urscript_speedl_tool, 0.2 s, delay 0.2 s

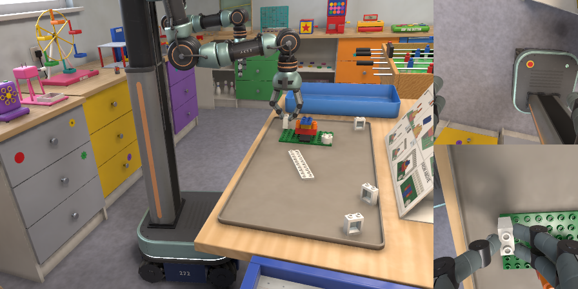R 203 395 1065, 0 100 0, 94 0 -35, 10, tips 0 -13 145, 12 14 146, -12 15 146. L 92 360 1597, 0 100 0, -13 0 -99, 126, tips 0 75 145, 12 -74 147, -12 -74 147. Base. Camera 1222, -3 42 91, 100 6 0

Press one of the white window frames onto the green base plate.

speedl(in_tool([0.001, -0.009, 0.015, -0.12, -0.01, 0.13]), a=5) # right
rq_move(255) # right
set_thumb([0.000, 0.000, 0.000]) # right
set_index([0.000, 0.000, 0.000]) # right
set_middle([0.000, 0.000, 0.000]) # right
speedl(in_tool([0.000, 0.000, 0.000, 0.00, 0.00, 0.00]), a=5) # left
rq_move(0) # left
set_thumb([0.000, 0.000, 0.000]) # left
set_index([0.000, 0.000, 0.000]) # left
set_middle([0.000, 0.000, 0.000]) # left
set_base([0.000, 0.000, 0.00])
